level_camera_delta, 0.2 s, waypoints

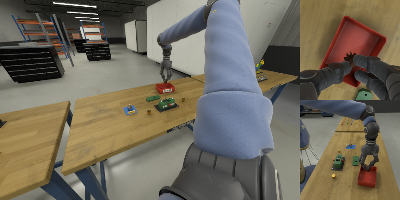R 143 353 960, 1 100 1, 66 0 -75, 3, tips 0 -9 175, 15 14 176, -15 20 177. Camera 475, 0 52 85, 100 0 0

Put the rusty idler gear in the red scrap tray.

R501528500500501500497t500512494i500486494m500501500
